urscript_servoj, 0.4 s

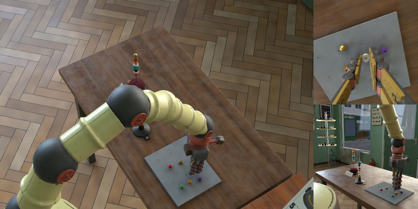R joints 21 32 29 84 0 35 -163, 602 -218 43, 0 0 -100, -63 -78 0, 16. Torso joints 264. Camera -192 -575 1602, 49 33 -81, 58 -82 2
servoj([0.3674, 0.5573, 0.5057, 1.4613, 0.0059, 0.6160, -2.8378])
rq_move(224)
set_torso([0.264])

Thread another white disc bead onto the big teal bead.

servoj([0.3063, 0.4273, 0.4647, 1.5183, 0.0059, 0.7267, -2.5378])
rq_move(255)
